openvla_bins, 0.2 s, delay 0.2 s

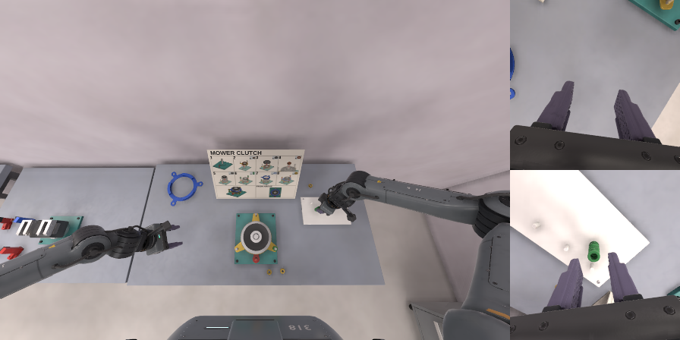R 317 176 804, 0 39 92, -61 73 -31, 36. L -320 269 693, 33 26 91, 34 87 -37, 55. Base. Head 0 67. Camera 902, 0 -39 -92

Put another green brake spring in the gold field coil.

128 132 142 128 128 128 97 128 128 128 128 128 128 150 128 128 128 128 128
